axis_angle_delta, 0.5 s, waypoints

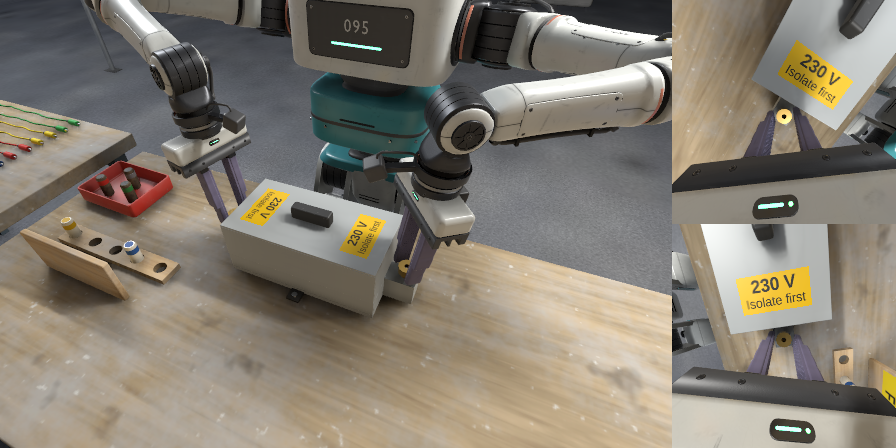R 430 -118 69, -1 11 -99, 97 -26 -3, 34. L 416 215 69, 0 -11 -99, -74 -67 7, 34. Base. Camera 807 294 521, -65 -34 -68, -45 89 -2

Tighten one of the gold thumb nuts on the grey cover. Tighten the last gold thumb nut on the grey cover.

right position: 0.0 -0.2 1.6; rotation: 0.01 -0.11 0.99 28.2
left position: 0.0 0.1 1.6; rotation: -0.01 0.11 0.99 27.7
base: 0.0 0.0 0.0
